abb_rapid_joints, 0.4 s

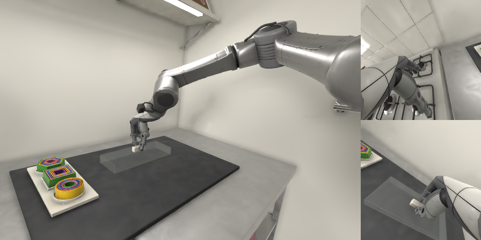R joints 94 94 -115 90 -103 38 -125, 605 -563 61, 0 0 -100, 89 -46 0, 2, tips 16 37 133, 19 64 135, 7 47 76, -11 43 67. L joints 86 35 -57 105 58 -100 79, 674 0 254, 0 0 -100, -100 0 0, 104, tips 9 10 133, 25 -112 135, 7 -113 135, -11 -113 131. Torso joints 670. Base. Camera 291 8 320, 27 -93 -23, -95 -30 9
T_ROB_R: MoveAbsJ [94.3,93.8,-115.1,90.4,-103.3,38.3,-125.4], vmax, fine, tool0;
T_ROB_R: g_MoveTo 1.9;
T_ROB_R: Set_thumb [16.4,37.4,133.4];
T_ROB_R: Set_index [18.6,63.7,135.0];
T_ROB_R: Set_middle [6.8,47.3,75.9];
T_ROB_R: Set_ring [-10.7,43.4,67.2];
T_ROB_L: MoveAbsJ [86.1,35.0,-57.1,104.8,57.9,-100.0,79.3], vmax, fine, tool0;
T_ROB_L: g_MoveTo 103.7;
T_ROB_L: Set_thumb [8.8,9.9,133.1];
T_ROB_L: Set_index [24.9,-112.5,134.8];
T_ROB_L: Set_middle [6.5,-112.5,135.3];
T_ROB_L: Set_ring [-11.3,-113.2,131.3];
Set_torso [670.3];
Set_base [0.0,0.0,0.0];

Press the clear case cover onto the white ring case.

T_ROB_R: MoveAbsJ [94.6,94.0,-115.0,90.5,-103.1,38.7,-125.7], vmax, fine, tool0;
T_ROB_R: g_MoveTo 0.0;
T_ROB_R: Set_thumb [18.4,57.3,126.3];
T_ROB_R: Set_index [20.6,44.7,126.8];
T_ROB_R: Set_middle [6.8,47.3,71.0];
T_ROB_R: Set_ring [-10.6,44.4,62.1];
Set_base [-0.1,0.0,0.0];
